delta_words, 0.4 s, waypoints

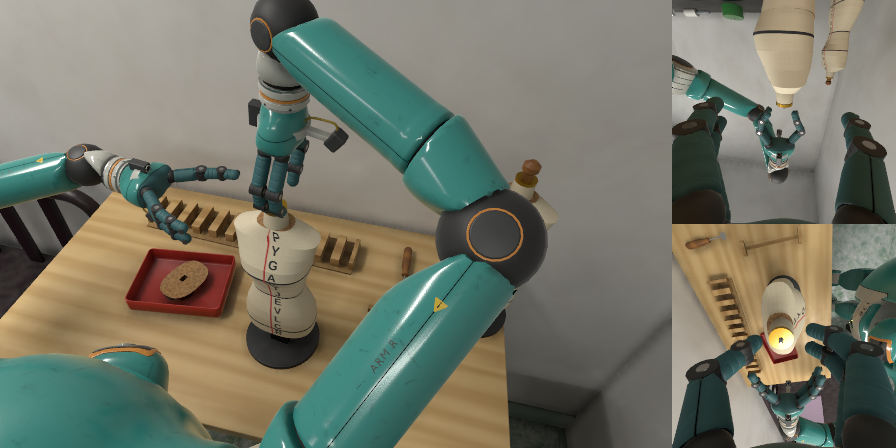R -54 426 496, -4 100 4, -35 2 -94, 47, tips 0 -33 145, 12 32 146, -12 32 147. L -183 497 548, 94 0 -35, 35 -1 94, 126, tips 0 75 146, 12 -74 147, -12 -74 146. Base. Camera 834, 3 70 71, 100 -5 0

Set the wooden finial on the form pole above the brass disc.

R right 71 down 24 near 52 tipaway 5 tipleft 7 open 1t500500500i500500500m500500500 L right 1 near 1 close 1t500500500i500500500m500500500
